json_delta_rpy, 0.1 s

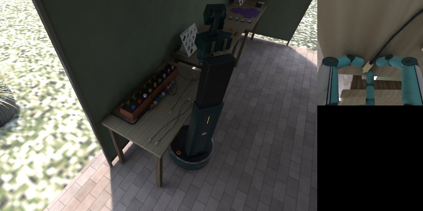R 464 -318 822, 19 -3 -98, 90 40 16, 33, tips 0 -25 136, 21 12 136, -21 12 136. Base. Camera -1005 710 2154, 65 -20 -73, -31 -95 -1

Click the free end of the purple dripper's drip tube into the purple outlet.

{}
